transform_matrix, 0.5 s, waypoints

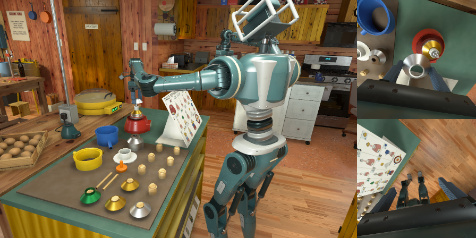R 395 -131 376, 0 0 -100, 0 -100 0, 110. L 538 399 210, -1 0 -100, 64 -77 0, 68. Base. Camera -599 882 566, 77 -53 -36, -56 -83 3
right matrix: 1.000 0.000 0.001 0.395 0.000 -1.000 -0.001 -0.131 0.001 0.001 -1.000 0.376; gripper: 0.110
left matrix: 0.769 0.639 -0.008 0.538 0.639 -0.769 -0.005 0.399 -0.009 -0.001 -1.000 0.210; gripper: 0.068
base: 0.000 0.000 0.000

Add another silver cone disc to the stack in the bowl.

right matrix: 1.000 0.000 0.000 0.395 0.000 -1.000 0.000 -0.131 0.000 0.000 -1.000 0.376
left matrix: 0.769 0.639 0.002 0.596 0.639 -0.769 0.000 0.381 0.001 0.001 -1.000 0.195; gripper: 0.059
